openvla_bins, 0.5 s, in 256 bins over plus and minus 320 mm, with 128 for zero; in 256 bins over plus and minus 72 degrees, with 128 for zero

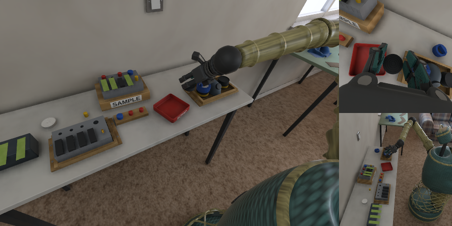R 88 -145 725, -42 10 90, 82 -39 43, 51. Base. Camera 568, 5 -68 -73

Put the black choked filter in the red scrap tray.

101 153 127 131 117 117 111 128 128 128
